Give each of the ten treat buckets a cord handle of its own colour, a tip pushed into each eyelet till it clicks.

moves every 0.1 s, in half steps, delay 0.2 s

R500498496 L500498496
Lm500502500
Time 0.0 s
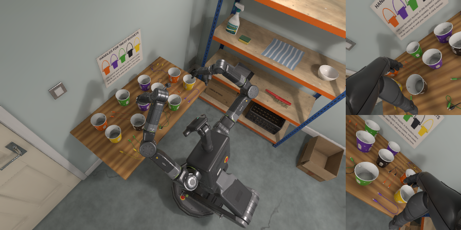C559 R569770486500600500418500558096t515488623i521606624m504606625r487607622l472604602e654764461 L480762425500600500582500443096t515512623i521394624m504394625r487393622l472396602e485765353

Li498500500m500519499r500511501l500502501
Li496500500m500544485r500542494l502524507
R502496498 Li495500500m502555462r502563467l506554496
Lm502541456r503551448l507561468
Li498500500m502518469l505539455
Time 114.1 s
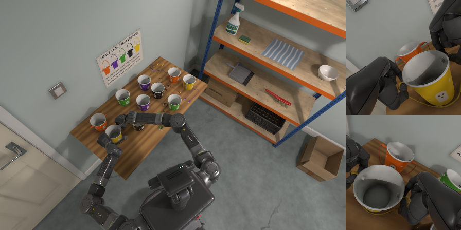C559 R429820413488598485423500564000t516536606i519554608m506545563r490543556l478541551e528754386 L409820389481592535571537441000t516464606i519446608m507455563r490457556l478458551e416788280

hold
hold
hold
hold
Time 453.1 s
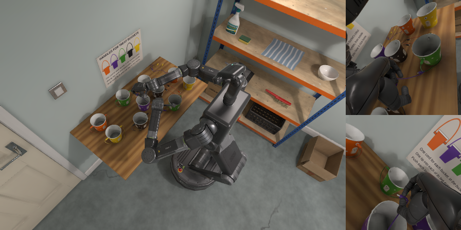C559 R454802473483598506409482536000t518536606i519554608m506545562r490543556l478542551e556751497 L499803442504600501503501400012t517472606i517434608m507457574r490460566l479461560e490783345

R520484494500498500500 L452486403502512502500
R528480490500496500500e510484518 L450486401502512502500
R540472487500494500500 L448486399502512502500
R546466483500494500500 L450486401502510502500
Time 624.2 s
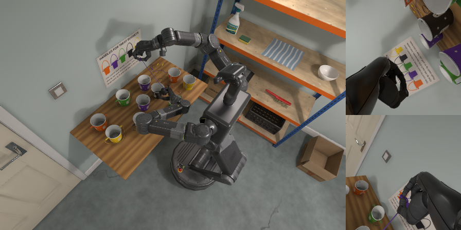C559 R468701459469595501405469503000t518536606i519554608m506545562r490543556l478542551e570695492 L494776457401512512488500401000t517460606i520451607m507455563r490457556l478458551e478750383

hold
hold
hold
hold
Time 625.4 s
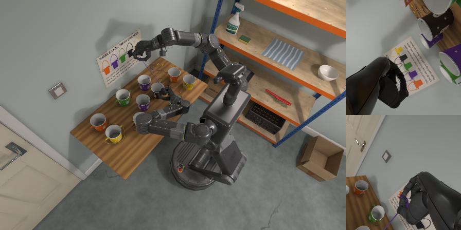C559 R468701459469595501405469503000t518536606i519554608m506545562r490543556l478542551e570695492 L494776457401512512488500401000t517460606i520451607m507455563r490457556l478458551e478750383

hold
hold
hold
hold
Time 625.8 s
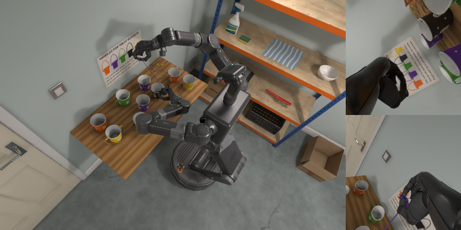C559 R468701459469595501405469503000t518536606i519554608m506545562r490543556l478542551e570695492 L494776457401512512488500401000t517460606i520451607m507455563r490457556l478458551e478750383

hold
hold
hold
hold
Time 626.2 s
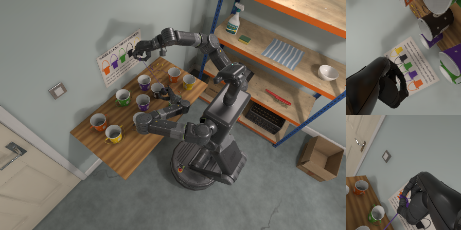C559 R468701459469595501405469503000t518536606i519554608m506545562r490543556l478542551e570695492 L494776457401512512488500401000t517460606i520451607m507455563r490457556l478458551e478750383

hold
hold
hold
hold
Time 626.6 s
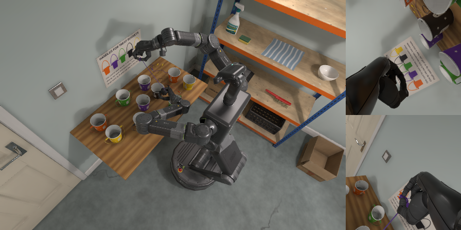C559 R468701459469595501405469503000t518536606i519554608m506545562r490543556l478542551e570695492 L494776457401512512488500401000t517460606i520451607m507455563r490457556l478458551e478750383

hold
hold
hold
hold
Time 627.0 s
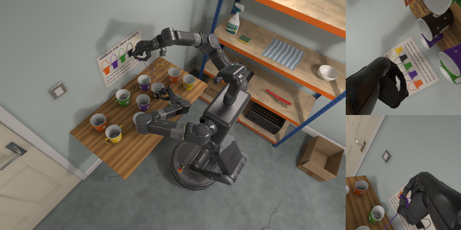C559 R468701459469595501405469503000t518536606i519554608m506545562r490543556l478542551e570695492 L494776457401512512488500401000t517460606i520451607m507455563r490457556l478458551e478750383

hold
hold
hold
hold
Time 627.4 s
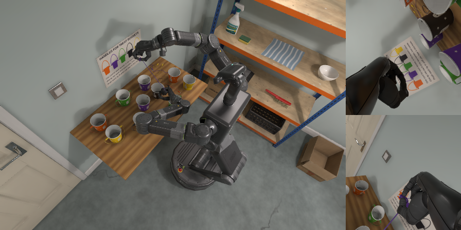C559 R468701459469595501405469503000t518536606i519554608m506545562r490543556l478542551e570695492 L494776457401512512488500401000t517460606i520451607m507455563r490457556l478458551e478750383

hold
hold
hold
hold
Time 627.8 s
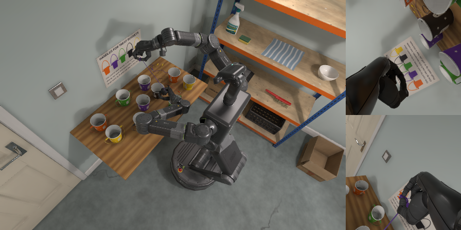C559 R468701459469595501405469503000t518536606i519554608m506545562r490543556l478542551e570695492 L494776457401512512488500401000t517460606i520451607m507455563r490457556l478458551e478750383

hold
hold
hold
hold
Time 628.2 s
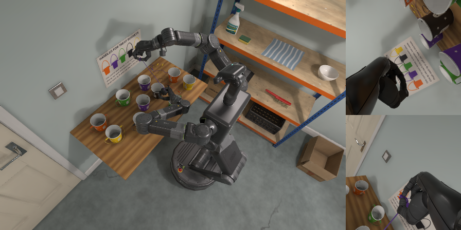C559 R468701459469595501405469503000t518536606i519554608m506545562r490543556l478542551e570695492 L494776457401512512488500401000t517460606i520451607m507455563r490457556l478458551e478750383

hold
hold
hold
Rt502513493i504485489
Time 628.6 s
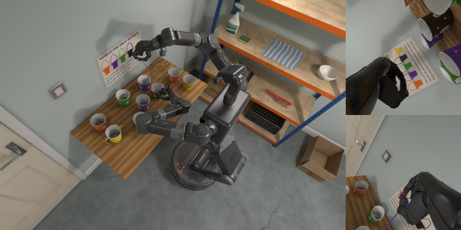C559 R468701459469595501405469503000t518536606i519554608m506545562r490543556l478542551e570695492 L494776457401512512488500401000t517460606i520451607m507455563r490457556l478458551e478750383

hold
hold
hold
hold
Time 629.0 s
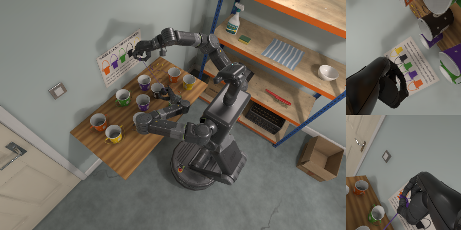C559 R468701459469595501405469503000t518536606i519554608m506545562r490543556l478542551e570695492 L494776457401512512488500401000t517460606i520451607m507455563r490457556l478458551e478750383

hold
hold
hold
hold
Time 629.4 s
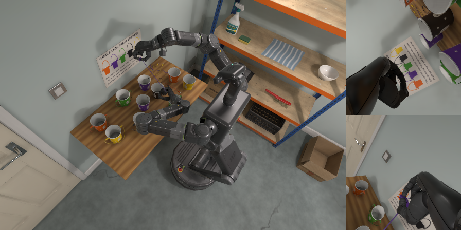C559 R468701459469595501405469503000t518536606i519554608m506545562r490543556l478542551e570695492 L494776457401512512488500401000t517460606i520451607m507455563r490457556l478458551e478750383

hold
R502496500
hold
R502496500
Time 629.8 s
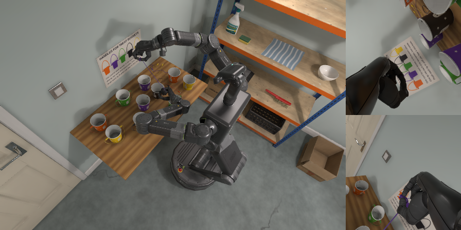C559 R468701459469595501405469503000t518536606i519554608m506545562r490543556l478542551e570695492 L494776457401512512488500401000t517460606i520451607m507455563r490457556l478458551e478750383

hold
R502496500
hold
R502496500
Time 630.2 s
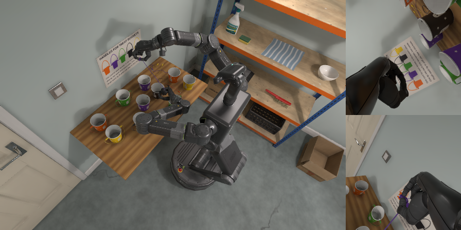C559 R468701459469595501405469503000t518536606i519554608m506545562r490543556l478542551e570695491 L494776457401512512488500401000t517460606i520451607m507455563r490457556l478458551e478750383

hold
R504494502
hold
R502494500
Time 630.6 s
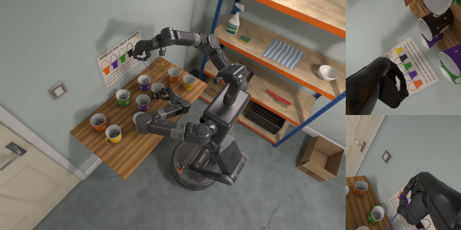C559 R468701459469595501405469503000t518536606i519554608m506545562r490543556l478542551e570695491 L494776457401512512488500401000t517460606i520451607m507455563r490457556l478458551e478750383

R502496500
R502496500
hold
R502496500
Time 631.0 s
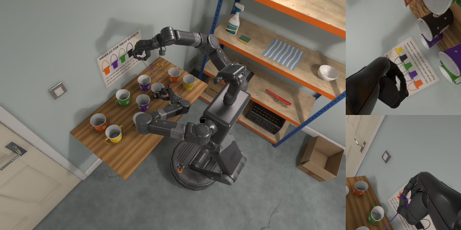C559 R467700459469595501405469503000t518536606i519554608m506545562r490543556l478542551e569695491 L494776457401512512488500401000t517460606i520451607m507455563r490457556l478458551e478750383

hold
R502496500
hold
R502496500
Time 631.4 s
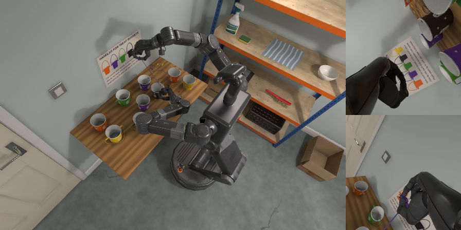C559 R467700459469595501405469503000t518536606i519554608m506545562r490543556l478542551e569695490 L494776457401512512488500401000t517460606i520451607m507455563r490457556l478458551e478750383

hold
R502496500
hold
R504494500
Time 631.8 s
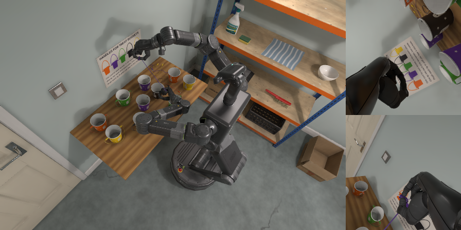C559 R467700459469595501405469503000t518536606i519554608m506545562r490543556l478542551e569695490 L494776457401512512488500401000t517460606i520451607m507455563r490457556l478458551e478750383

hold
hold
R502498500
hold
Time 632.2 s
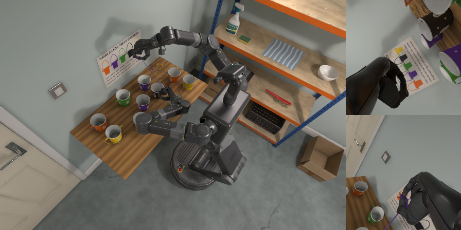C559 R467699459469595501405469503000t518536606i519554608m506545562r490543556l478542551e569694490 L494776457401512512488500401000t517460606i520451607m507455563r490457556l478458551e478750383

hold
hold
hold
hold
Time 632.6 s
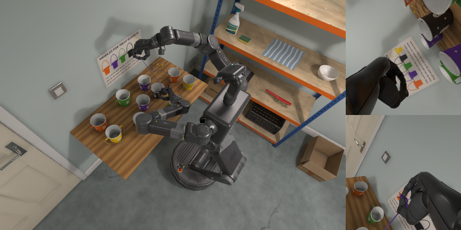C559 R467699459469595501405469503000t518536606i519554608m506545562r490543556l478542551e569694490 L494776457401512512488500401000t517460606i520451607m507455563r490457556l478458551e478750383

Lt502487492i502511492
Lm500500501l501501500
Lt503483488i504517487
hold
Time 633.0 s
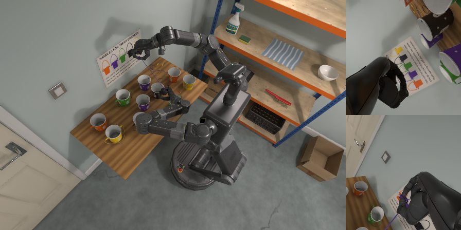C559 R467699459469595501405469503000t518536606i519554608m506545562r490543556l478542551e569694490 L494776457401512512488500401000t517460606i520451608m507455563r490457556l478458551e478750383

hold
Lt502488492i502510492
Lt502488493i502510493m500500501r500500501l500500501
Lt502487492i502510492
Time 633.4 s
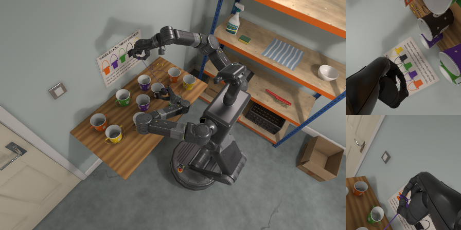C559 R467699459469595501405469503000t518536606i519554608m506545562r490543556l478542551e569694490 L494776457401512512488500401000t517460606i520451608m507455563r490457556l478459551e478750383

Lt502486491i502512491
hold
Li503512491
hold
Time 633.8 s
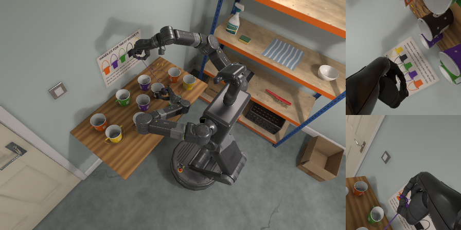C559 R467699459469595501405469503000t518536606i519554608m506545562r490543556l478542551e569694490 L494776457401512512488500401000t517460606i520450607m507455564r490457557l478459552e478750383

hold
hold
hold
hold
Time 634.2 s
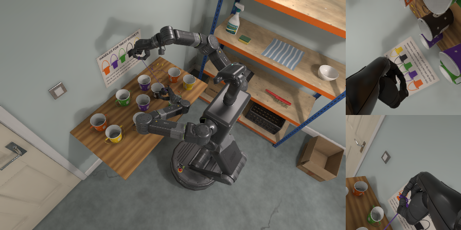C559 R467699459469595501405469503000t518536606i519554608m506545562r490543556l478542551e569694490 L494776457401512512488500401000t517460606i519450607m507455564r490457557l478459552e478750383

hold
hold
hold
hold
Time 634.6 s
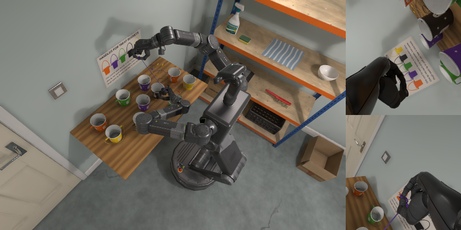C559 R467699459469595501405469503000t518536606i519554608m506545562r490543556l478542551e569694490 L494776457401512512488500401000t517460606i519450607m507455564r490457557l478459552e478750383

hold
hold
hold
hold
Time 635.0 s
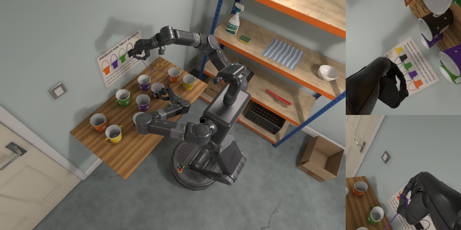C559 R467699459469595501405469503000t518536606i519554608m506545562r490543556l478542551e569694490 L494776457401512512488500401000t517460606i519450607m507455564r490457557l478459552e478750383

hold
hold
hold
hold
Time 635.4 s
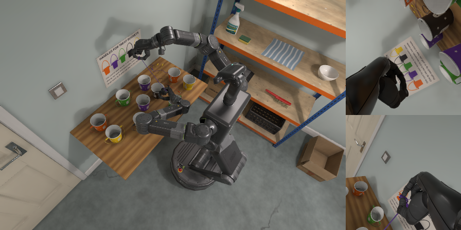C559 R467699459469595501405469503000t518536606i519554608m506545562r490543556l478542551e569694490 L494776457401512512488500401000t517460606i519450607m507455564r490457557l478459552e478750383

hold
hold
hold
hold
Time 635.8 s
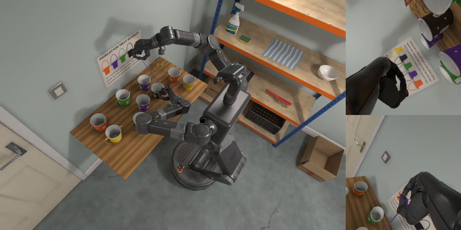C559 R467699459469595501405469503000t518536606i519554608m506545562r490543556l478542551e569694490 L494776457401512512488500401000t517460606i519450607m507455564r490457557l478459552e478750383

hold
hold
hold
hold
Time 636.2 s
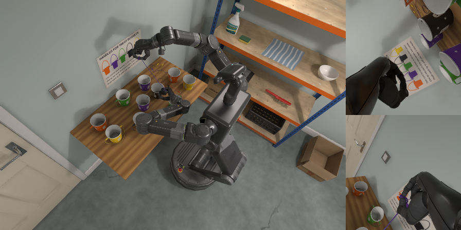C559 R467699459469595501405469503000t518536606i519554608m506545562r490543556l478542551e569694490 L494776457401512512488500401000t517460606i519450607m507455564r490457557l478459552e478750383

R504496500
hold
R502496500
R502496500
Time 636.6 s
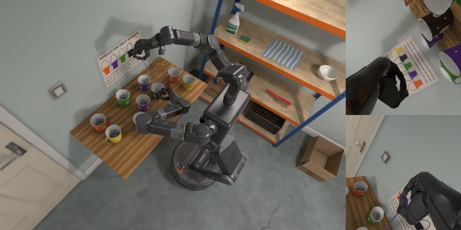C559 R467699459469595501405469503000t518536606i519554608m506545562r490543556l478542551e569694490 L494776457401512512488500401000t517460606i519450607m507455564r490457557l478459552e478750383

hold
hold
R504496502
hold
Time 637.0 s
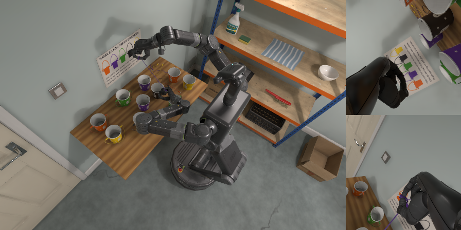C559 R467699459469595501405469503000t518536606i519554608m506545562r490543556l478542551e569694489 L494776457401512512488500401000t517460606i519450607m507455564r490457557l478459552e478750383

R502494500
hold
hold
hold
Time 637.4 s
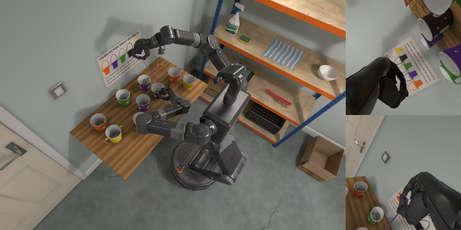C559 R466698459469595501405469503000t518536606i519554608m506545562r490543556l478542551e568694489 L494776457401512512488500401000t517460606i519450607m507455564r490457557l478459552e478750383

R504496502
hold
R502496502
R502496500
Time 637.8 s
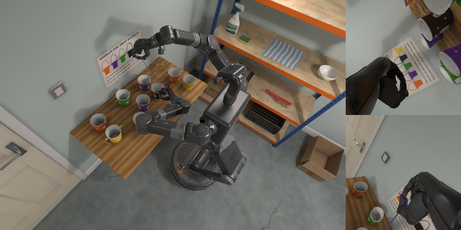C559 R466698459469595501405469503000t518536606i519554608m506545562r490543556l478542551e569694489 L494776457401512512488500401000t517460606i519450607m507455564r490457557l478459552e478750383

hold
hold
hold
hold
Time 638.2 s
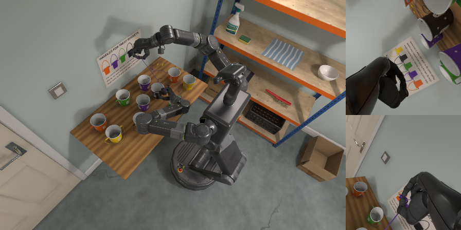C559 R466698459469595501405469503000t518536606i519554608m506545562r490543556l478542551e568694489 L494776457401512512488500401000t517460606i519450607m507455564r490457557l478459552e478750383

R504496500
hold
hold
hold
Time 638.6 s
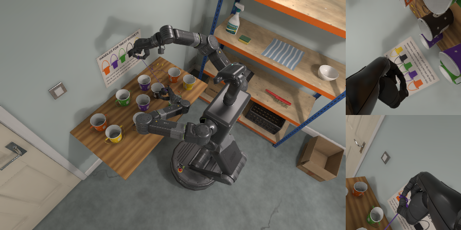C559 R466698459469595501405469503000t518536606i519554608m506545562r490543556l478542551e568694488 L494776457401512512488500401000t517460606i519450607m507455564r490457557l478459552e478750383

hold
hold
hold
hold
